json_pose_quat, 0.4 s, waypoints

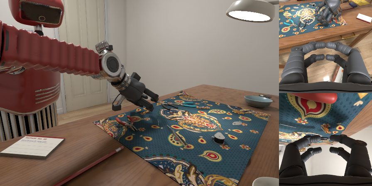R 629 -199 37, 57 53 -63, -68 74 0, 20, tips 18 -18 130, 18 18 131, -18 18 130, -18 -18 130. L 469 -10 113, 38 -72 -57, -88 -47 0, 0, tips 19 7 130, 18 -6 130, -18 -9 129, -18 8 129. Camera 593 -757 222, 0 97 -25, 100 1 2
{"right": {"position": [0.629, -0.199, 0.037], "rotation": [0.403, -0.327, 0.840, 0.158], "gripper": 0.020, "thumb": [0.018, -0.018, 0.130], "index": [0.018, 0.018, 0.131], "middle": [-0.018, 0.018, 0.130], "ring": [-0.018, -0.018, 0.130]}, "left": {"position": [0.469, -0.010, 0.113], "rotation": [0.237, 0.759, -0.459, 0.396], "gripper": 0.000, "thumb": [0.019, 0.007, 0.130], "index": [0.018, -0.006, 0.130], "middle": [-0.018, -0.009, 0.129], "ring": [-0.018, 0.008, 0.129]}}

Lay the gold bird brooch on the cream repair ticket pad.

{"right": {"position": [0.668, -0.158, 0.035], "rotation": [0.416, -0.352, 0.819, 0.180], "middle": [-0.018, 0.018, 0.131], "ring": [-0.018, -0.018, 0.131]}, "left": {"thumb": [0.019, 0.005, 0.129], "index": [0.018, -0.003, 0.129], "ring": [-0.018, 0.007, 0.129]}}
